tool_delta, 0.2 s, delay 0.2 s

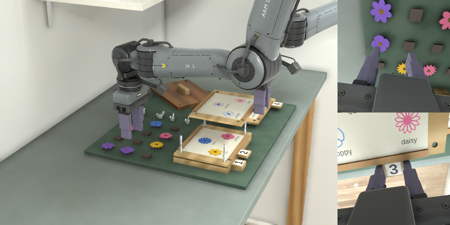R 252 628 1424, 0 100 0, 42 0 91, 33. L -104 668 1365, 1 100 0, 49 0 87, 47. Base. Camera 737, 0 41 91, 100 1 0

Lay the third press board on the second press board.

R499413501501500500491 L555470501500501506500 B500500500
